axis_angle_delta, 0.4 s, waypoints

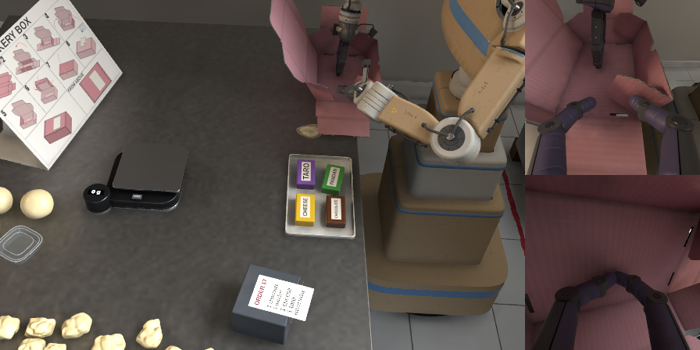R 375 -78 16, 11 33 -94, -3 94 33, 0, tips 0 -2 143, 0 7 147. L 336 54 56, 5 -85 -53, -100 -6 0, 42, tips 0 29 146, 0 -29 147. Base. Camera 539 1418 1114, 3 -69 -72, -100 -5 2

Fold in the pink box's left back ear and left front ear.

right position: -0.2 0.1 -0.6; rotation: 0.27 0.70 -0.66 0.6; thumb: 0.0 1.5 -0.8; index: 0.0 -3.3 -2.0
left position: 0.8 5.2 -0.4; rotation: 0.76 -0.53 0.39 0.3; gripper: 4.1; thumb: 0.0 -0.1 0.0; index: 0.0 0.1 0.0
base: 0.0 0.0 0.0
